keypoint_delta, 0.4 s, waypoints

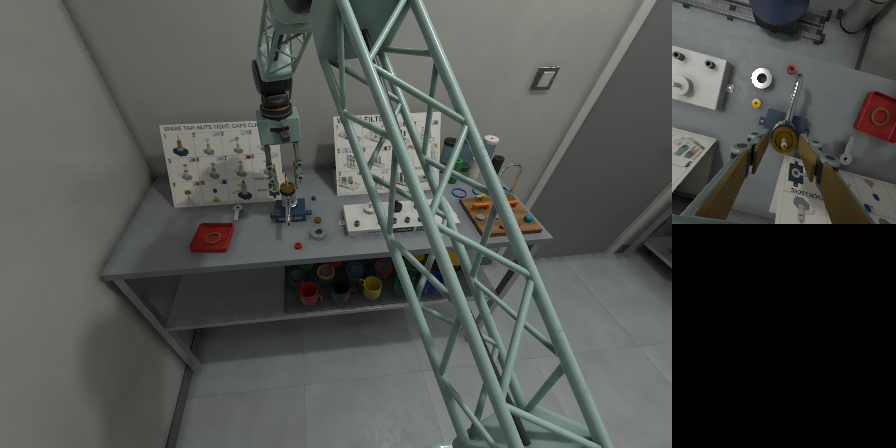R -168 589 823, 0 100 0, -97 0 -23, 57. Camera 737, 0 69 72, 100 0 0

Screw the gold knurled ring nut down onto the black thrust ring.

R500500500481500496518500505
